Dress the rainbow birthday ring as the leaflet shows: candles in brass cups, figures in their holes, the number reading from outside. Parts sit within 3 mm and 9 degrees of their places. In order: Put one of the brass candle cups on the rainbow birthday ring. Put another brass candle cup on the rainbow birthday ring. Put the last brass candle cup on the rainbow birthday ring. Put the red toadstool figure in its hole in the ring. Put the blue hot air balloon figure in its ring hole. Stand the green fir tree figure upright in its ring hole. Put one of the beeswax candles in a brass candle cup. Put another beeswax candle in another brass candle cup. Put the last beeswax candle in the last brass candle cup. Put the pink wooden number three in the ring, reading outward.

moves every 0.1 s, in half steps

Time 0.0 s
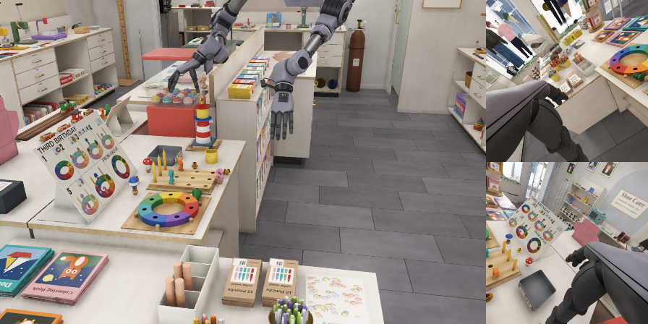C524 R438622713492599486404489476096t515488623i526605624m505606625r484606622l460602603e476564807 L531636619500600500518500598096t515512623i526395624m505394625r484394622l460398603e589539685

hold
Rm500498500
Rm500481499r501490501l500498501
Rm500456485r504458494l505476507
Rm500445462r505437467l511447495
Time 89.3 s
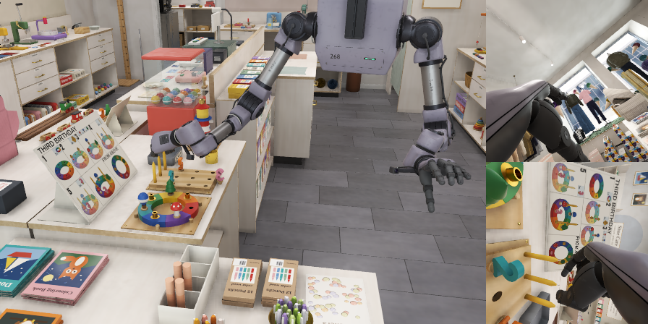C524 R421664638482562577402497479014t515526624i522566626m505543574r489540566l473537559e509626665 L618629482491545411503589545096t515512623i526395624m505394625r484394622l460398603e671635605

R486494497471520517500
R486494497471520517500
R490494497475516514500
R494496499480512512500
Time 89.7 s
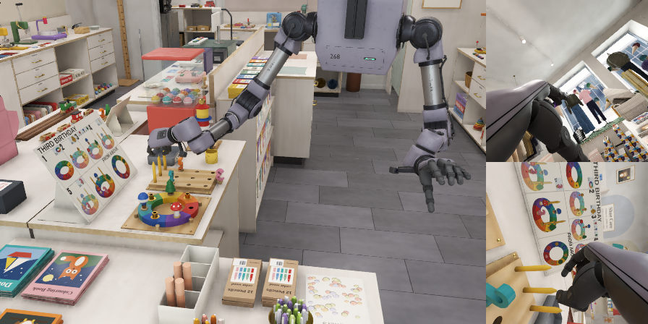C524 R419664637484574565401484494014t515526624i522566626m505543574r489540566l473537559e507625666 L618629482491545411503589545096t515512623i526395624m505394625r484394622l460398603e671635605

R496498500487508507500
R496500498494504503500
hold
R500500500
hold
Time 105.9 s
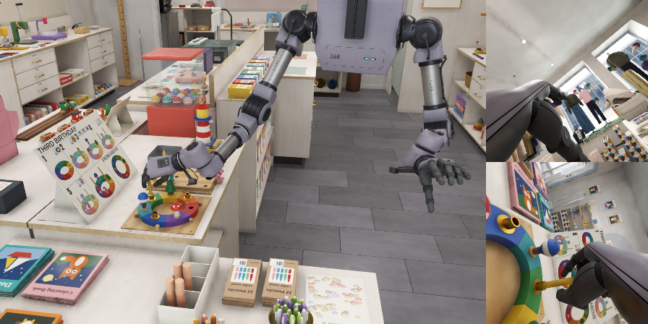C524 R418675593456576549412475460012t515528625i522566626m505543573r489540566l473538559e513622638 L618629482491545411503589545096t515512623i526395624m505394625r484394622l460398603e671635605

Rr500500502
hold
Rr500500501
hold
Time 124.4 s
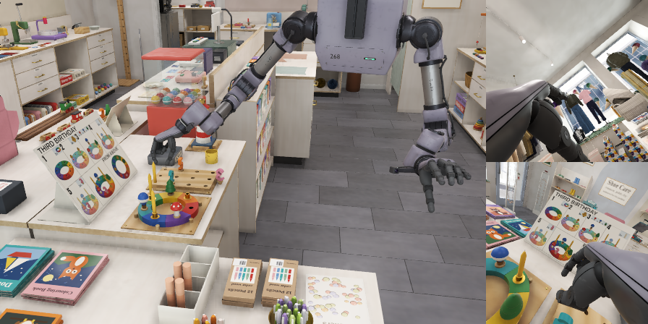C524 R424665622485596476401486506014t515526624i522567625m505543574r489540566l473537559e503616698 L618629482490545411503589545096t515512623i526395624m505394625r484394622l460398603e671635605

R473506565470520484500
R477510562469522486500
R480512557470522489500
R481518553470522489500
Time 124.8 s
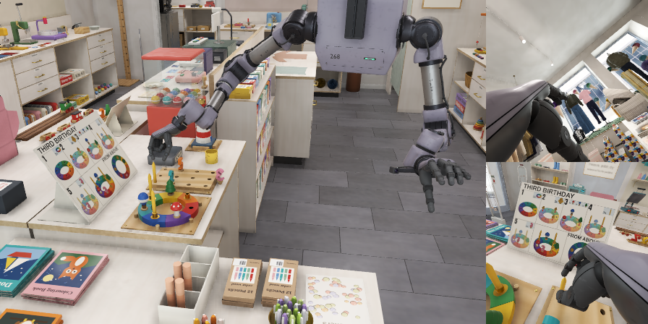C524 R419667634488589457403498523014t515526624i522567625m505543574r489540566l473537559e496601712 L618629482490545411503589545096t515512623i526395624m505394625r484394622l460398603e671635605

R483520545469520491500
R485524542471520492500
R490524537474518493500
R492518528479514496500
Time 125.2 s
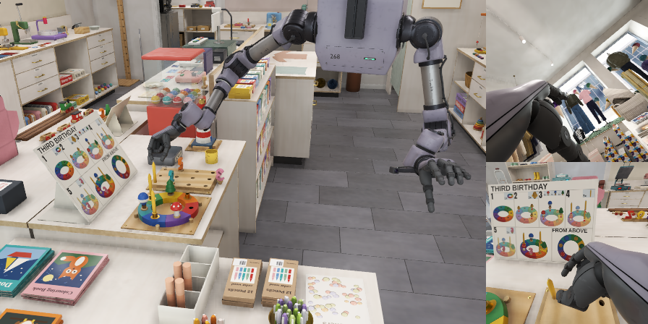C524 R416671642485580442407509535014t515526624i522567625m505543574r489540566l473537559e496597716 L618629482491545411503589545096t515512623i526395624m505394625r484394622l460398603e671635605

R495512518486510497500
R498506508492506498500
hold
hold
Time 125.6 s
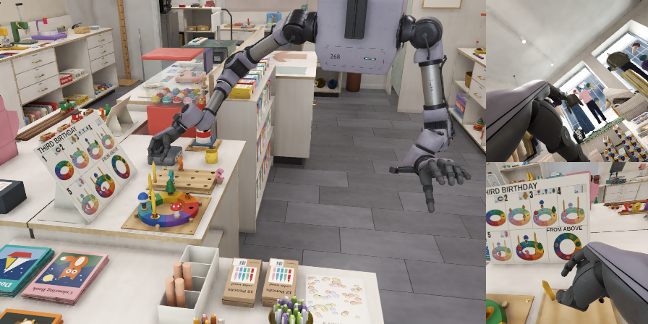C524 R416672643484577438408512538014t515526624i522567625m505543574r489540566l473537559e497597717 L618629482491545411503589545096t515512623i526395624m505394625r484394622l460398603e671635605

R497510492
R496522482
R495530475
R495532475
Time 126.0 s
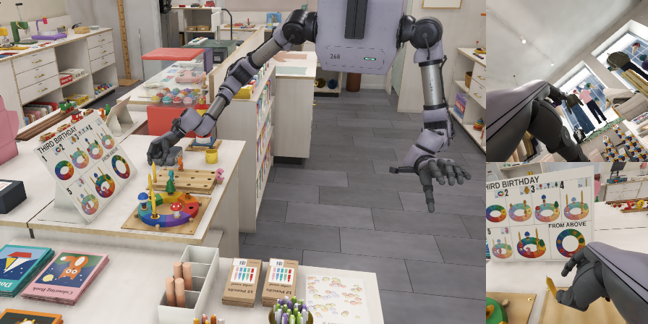C524 R415677639484577438408512538014t515526624i522567625m505543574r489540566l473537559e500604713 L618629482491545411503589545096t515512623i526395624m505394625r484394622l460398603e670635605

R495530475
R495528475t500502500
R496526478i500499500
R498520483t501506499i500495499m500500499r500500499l500500499
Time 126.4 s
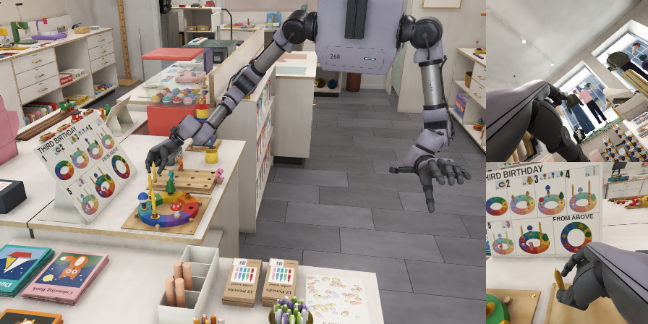C524 R414683634484577438408512538012t515528624i522566625m505543574r489540566l473537559e503613704 L618629482491545411503589545096t515512623i526395624m505394625r484394622l460398603e670635605

R498512490t500501500i500498500m500500501r500500501l500501500
Rt500503500i500498500m500500499r500500499
Rt500498501i500502501m500500501r500500501l500500501
Rt500498500i500501500
Ri500501500
hold
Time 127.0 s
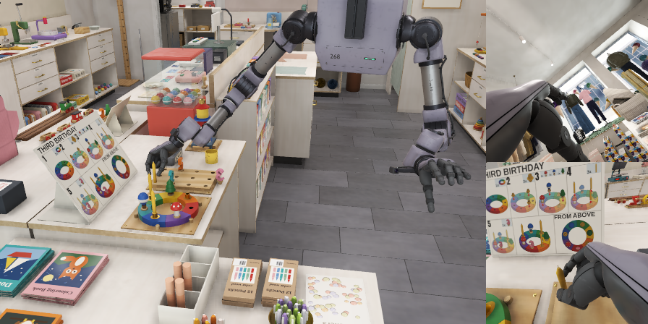C524 R414684634484577438408512538011t515528624i522565625m505543575r489540567l473538560e504615702 L618629482491545411503589545096t515512623i526395624m505394625r484394622l460398603e671635605

hold
Rt500502500
Rt500501500i500499500
R501500503t500503500i500498500m500500498r500500498l500500499
Rt500501500i500500501m500500499r500500499
Rt500502500i500498500
Rt500503499i500497499
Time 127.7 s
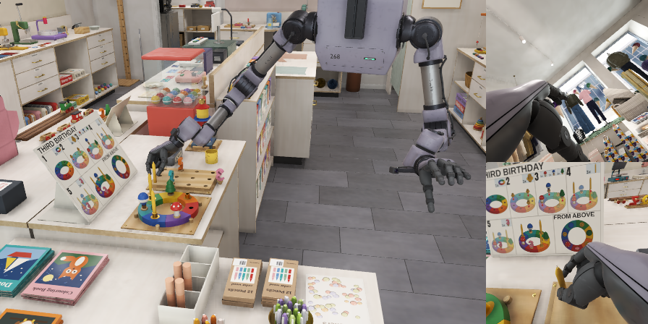C524 R414684634484577438408512538008t515531624i522564626m505543574r489540565l473538559e504615702 L618629482491545411503589545096t515512623i526395624m505394625r484394622l460398603e671635605

Rt500500501i500498500m500500501r500500501
Rt500503500i500496500
hold
Rt500505500i500495500
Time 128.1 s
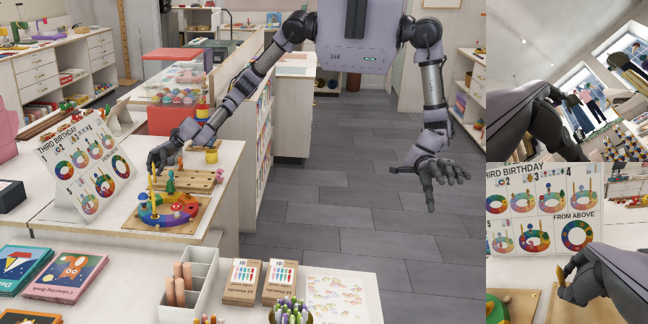C524 R414684634484577438408512538003t515533624i522559625m505543574r489540566l473538559e504615702 L618629482491545411503589545096t515512623i526395624m505394625r484394622l460398603e671635605

Rt500504500i500496500
Rt500500499i500499500
R500498500t500502499i500497499m500500498r500500498l500500499
R501486498m500500497r500500497l500500498
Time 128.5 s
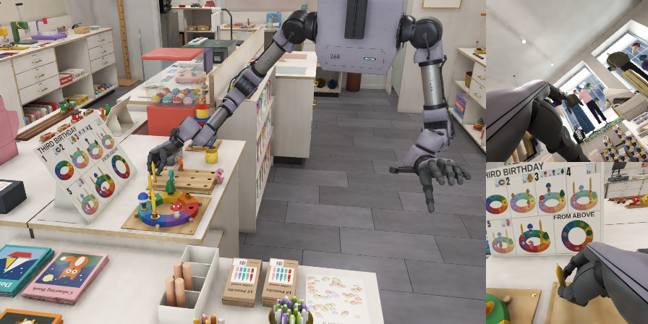C524 R414683634484577438408512538002t515534624i521558626m505543574r489540566l473538559e504615702 L618629482491545411503589545096t515512623i526395624m505394625r484394622l460398603e671635605

R501470498t501505499i500496498m500500497r500500497
R504456497i500496499m500500497r500501498l500501498
R509444491500496500500r500501498
R525432473500492500500
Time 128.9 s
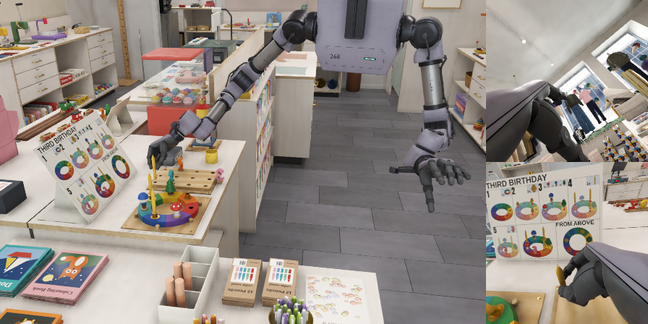C524 R415675633484577438408511538001t515535624i521558626m505544570r489541562l473538556e501609708 L618629482491545411503589545096t515512623i526395624m505394625r484394622l460398603e671635605

R543428452500486500500m500500499
R559438438500482500500
R568450429500480500500
R573470423500478500500
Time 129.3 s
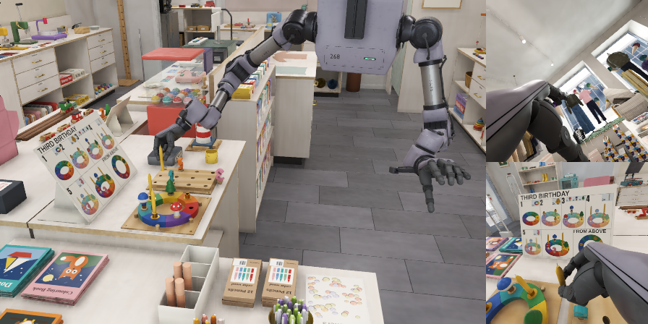C524 R426662621491577437404511527001t515535624i521558626m505544569r489541562l473539556e497602712 L618629482491545411503589545096t515512623i526395624m505394625r484394622l460398603e671635605

R573490420498476499500
R575506420499476497500
R573516423500478500500
R564530432500480500500
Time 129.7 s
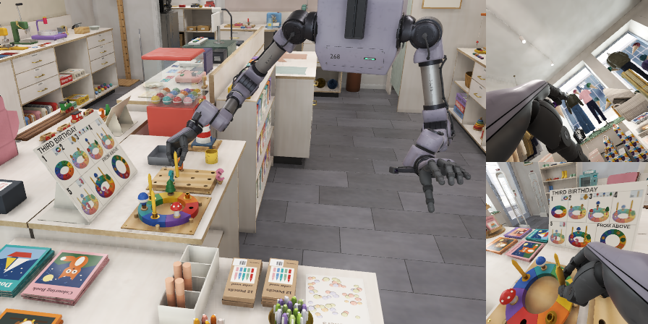C524 R442662604502577436401511511001t515535624i521558626m505544569r489541562l473539556e507616704 L618629482491545411503589545096t515512623i526395624m505394625r484394622l460398603e670635605

R551542445500484500500
R530546468498490499500
R511540488
R502524501
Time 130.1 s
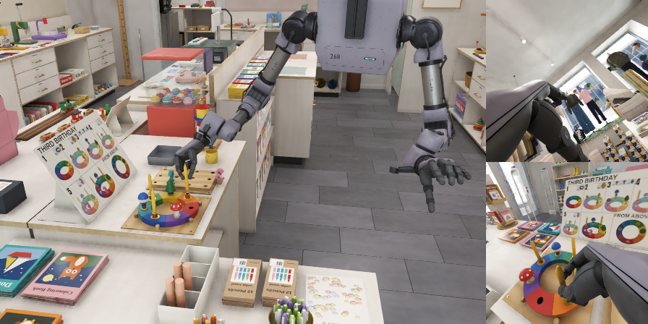C524 R449671596507577436401512503001t515535624i521558626m505544569r489541562l473539556e517626695 L618629482491545411503589545096t515512623i526395624m505394625r484394622l460398603e670635605

R499508502
hold
hold
R500502500
R502504501501500503500
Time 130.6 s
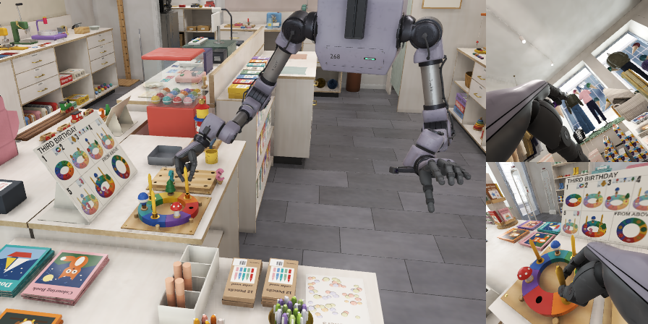C524 R449672596507577436401512503001t515535624i521558626m505544569r489541562l473539556e517626694 L618629482491545411503589545096t515512623i526395624m505394625r484394622l460398603e671635605

R502506501500500504500
R502508501498500504500
R499510502
R500510500
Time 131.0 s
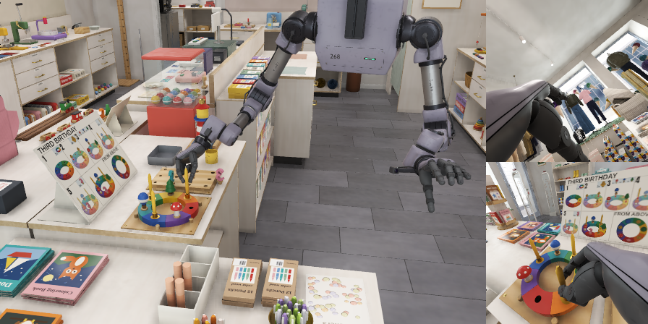C524 R450673597505576436400509503001t515535624i521558626m505544569r489541562l473539556e519627694 L618629482491545411503589545096t515512623i526395624m505394625r484394622l460398603e671635605

R500512500
R500512500
hold
hold
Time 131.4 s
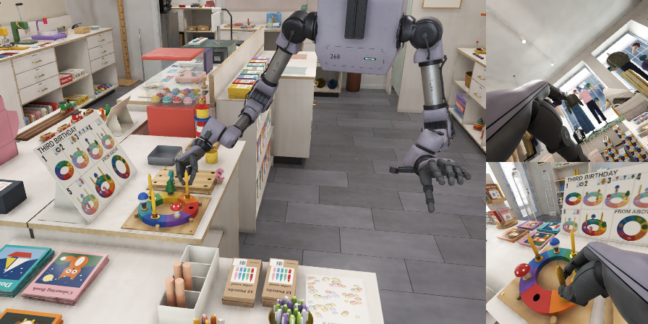C524 R450675597505576436400509503001t515535624i521558626m505544569r489541562l473539556e520628693 L618629482491545411503589545096t515512623i526395624m505394625r484394622l460398603e671635605

R500500500
hold
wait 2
R500506500
R500510500
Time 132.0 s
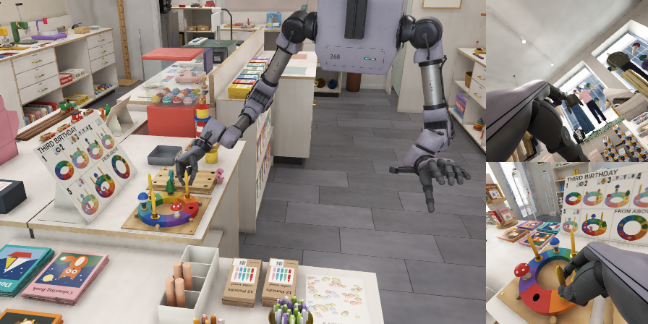C524 R450676597505576436400509503001t515535624i521558626m505544569r489541562l473539556e520628693 L618629482491545411503589545096t515512623i526395624m505394625r484394622l460398603e671635605

R500512500
R500512500t501503500
Rt500501500i500499500
Rt500499500i500501500
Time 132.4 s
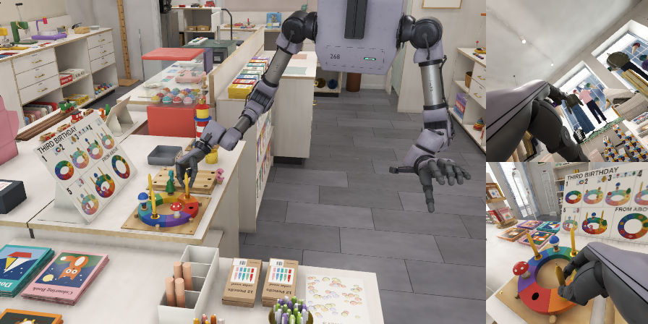C524 R450678597505576436400509503001t515534625i521558626m505544569r489541562l473539556e520628692 L618629482491545411503589545096t515512623i526395624m505394625r484394622l460398603e671635605

hold
Rt500499500i500501500
Rt500499500i500501500
Rt500497500i500503500
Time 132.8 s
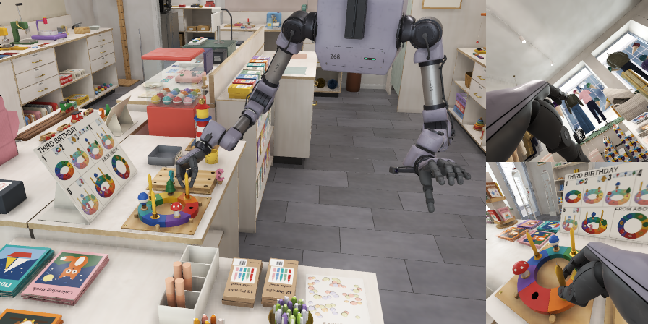C524 R450678597505576436400509503004t515533624i522559626m505544569r489541562l473539556e521628692 L618629482491545411503589545096t515512623i526395624m505394625r484394622l460398603e671635605

Rt500494500i501507500m500500502r500500501l500500501
Rm500500503r500499503l500499502
Rm500500504r500499503l500499503
Rr500499503
Rm500500502
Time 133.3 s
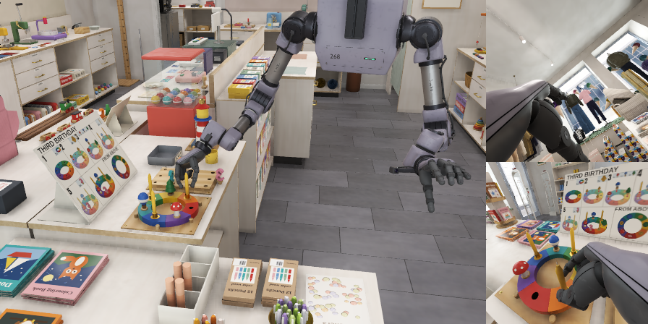C524 R450678597505576436400509503012t515528624i522566626m505543574r489540566l473538559e521628692 L618629482491545411503589545096t515512623i526395624m505394625r484394622l460398603e671635605

Rr500500501
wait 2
R499488511t500499500
R498474521
R499460538502498501500
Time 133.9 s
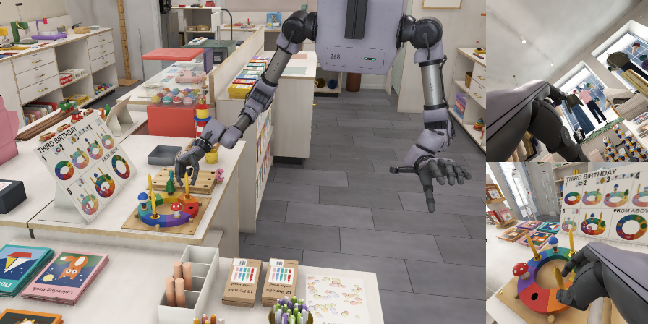C524 R450676599505576436400509503013t515527624i522566626m505543574r489540566l473538559e519627696 L618629482491545411503589545096t515512623i526395624m505394625r484394622l460398603e671635605

R501454546504494505500
R514466543513486509500
R525482538520478513500
R534492534523476516500
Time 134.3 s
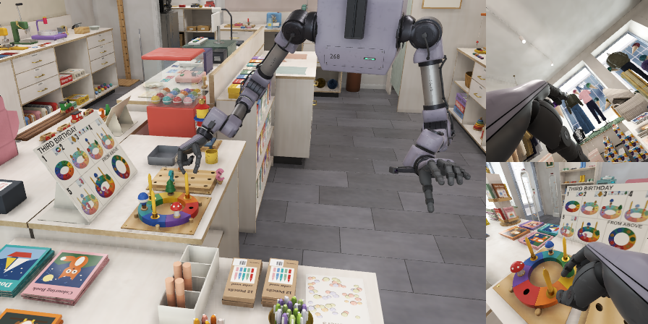C524 R452669608506582443400504495013t515527624i522566626m505543574r489540566l473538559e514618708 L618629482490545411503589545096t515512623i526395624m505394625r484394622l460398603e671635605

R534494534525474517500
R534496531523474516500
R534494531523474516500
R535496532525474517500
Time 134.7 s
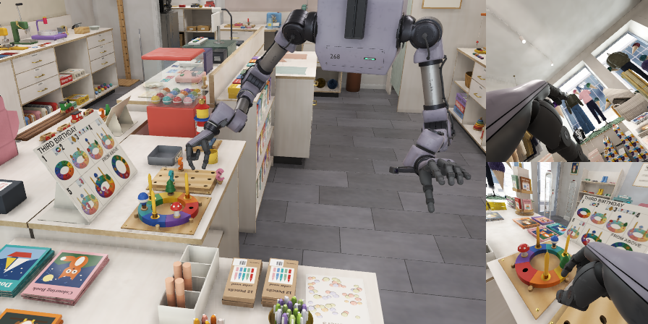C524 R460668615504591459403493476013t515527624i522566626m505543574r489540566l473538559e514613716 L618629482490545411503589545096t515512623i526395624m505394625r484394622l460398603e671635605

R535496532526474516500
R534496531524472515500
R534496531524472515500
R535496532523474516500
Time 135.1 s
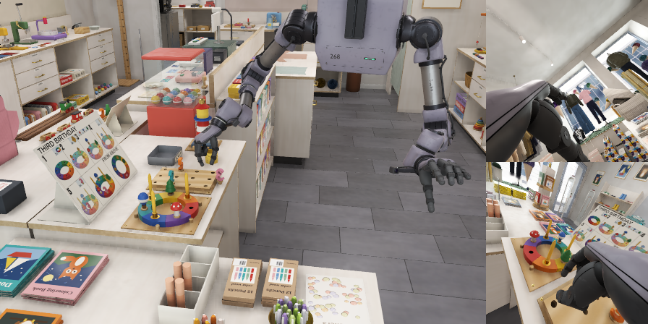C524 R467667622499597477411489456013t515527624i522566626m505543574r489540566l473538559e514608722 L618629482490545411503589545096t515512623i526395624m505394625r484394622l460398603e671635605

R537496533525474517500
R535498532525474517500
R535498532525474517500
R534498529522476514500
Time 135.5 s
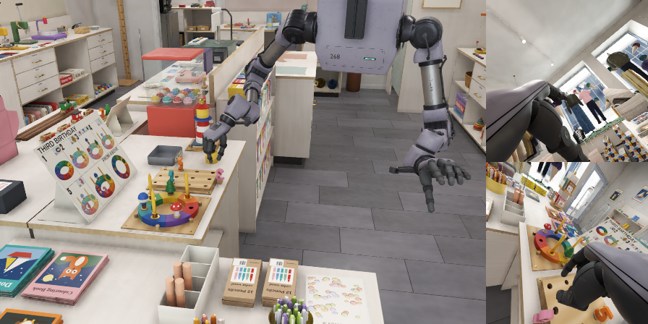C524 R474667630489599494423488438013t515527624i522566626m505543574r489540566l473538559e518606726 L618629482491545411503589545096t515512623i526395624m505394625r484394622l460398603e671635605

R531498527520478513500
R523498521517484511500
R517498515512488508500
hold
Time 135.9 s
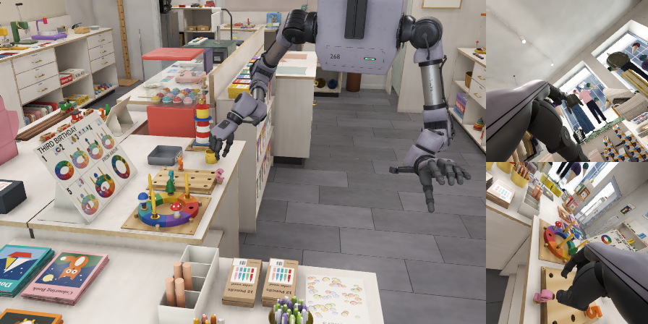C524 R479666635481598504432490427013t515527624i522566626m505543574r489540566l473538559e523606729 L618629482491545411503589545096t515512623i526395624m505394625r484394622l460398603e671635605

R501500503
hold
hold
hold
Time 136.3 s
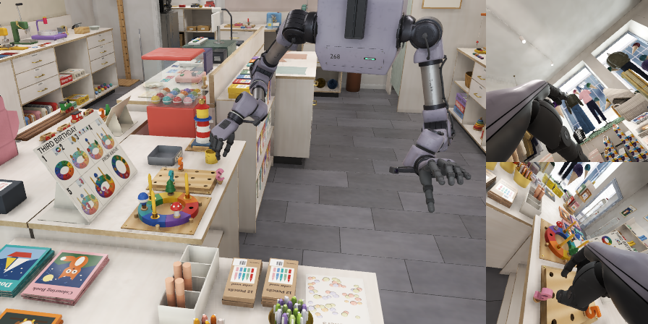C524 R479666635481598504433490427013t515527624i522566626m505543574r489540566l473538559e523606730 L618629482491545411503589545096t515512623i526395624m505394625r484394622l460398603e671635605

hold
R498514499
R497530501
R495540502501500498500
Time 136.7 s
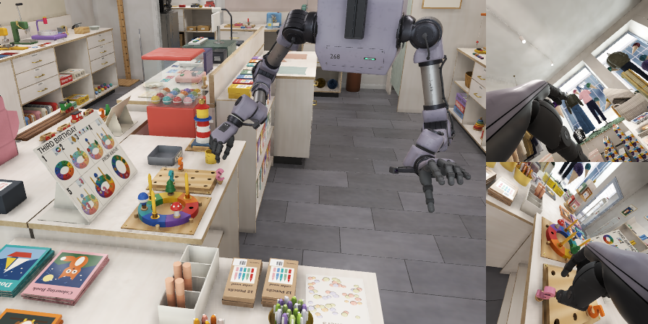C524 R479670635481598504433491427013t515527624i522566626m505543574r489540566l473538559e526608729 L618629482491545411503589545096t515512623i526395624m505394625r484394622l460398603e671635605

R494540503
R494540503
R495536502t500502500i500498500
R495534502
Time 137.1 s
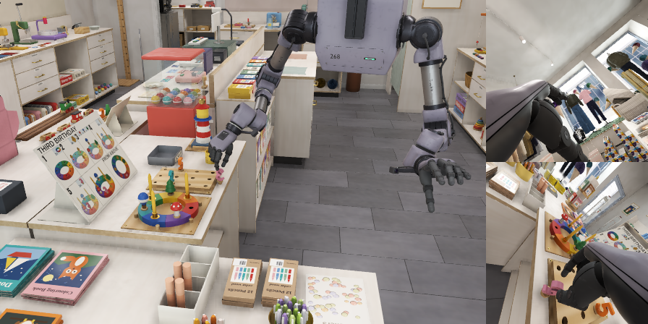C524 R478678636482598505432491427012t515527624i522565626m505543574r489540566l473538559e531613726 L618629482491545411503589545096t515512623i526395624m505394625r484394622l460398603e671635605

R495526502
R499516502
hold
hold
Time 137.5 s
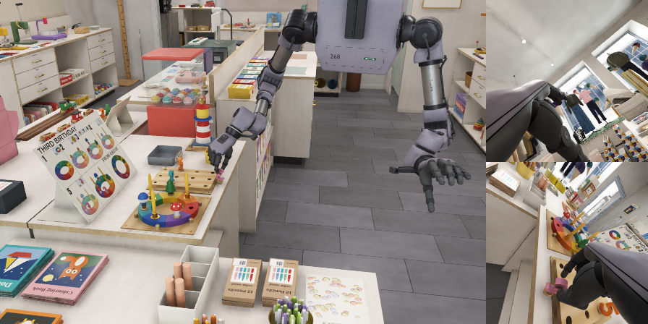C524 R477681636482598505433491427011t515528624i522564626m505543574r489540566l473538559e533615725 L618629482491545411503589545096t515512623i526395624m505394625r484394622l460398603e671635605

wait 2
R497500501t500503500i500497500
Rt500504499i499494498m500500499r500500499
Rt500501500i500497500m500500501r500500501
R499500502t500502500i500496500m500500501r500500501
